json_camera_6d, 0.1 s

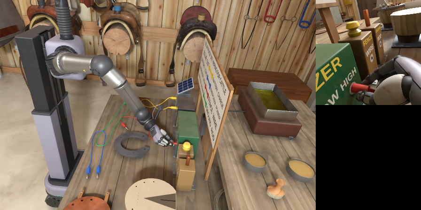R 67 173 1023, 82 50 26, -7 54 -84, 1, tips 10 30 103, 13 50 105, 6 38 53, -8 36 47. Base. Camera 759, 7 -84 -54
{"arm": {"position": [0.067, 0.173, 1.023], "rotation": [0.564, -0.673, -0.479, -0.066, 0.542, -0.838], "gripper": 0.001, "thumb": [0.010, 0.030, 0.103], "index": [0.013, 0.050, 0.105], "middle": [0.006, 0.038, 0.053], "ring": [-0.008, 0.036, 0.047]}, "base": [0.000, 0.000, 0.000]}

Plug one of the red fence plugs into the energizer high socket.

{"arm": {"position": [0.073, 0.175, 1.022], "rotation": [0.562, -0.677, -0.475, -0.060, 0.540, -0.840], "gripper": 0.000, "thumb": [0.013, 0.026, 0.103], "index": [0.013, 0.051, 0.104], "middle": [0.006, 0.035, 0.059], "ring": [-0.008, 0.035, 0.051]}, "base": [0.000, 0.000, 0.000]}
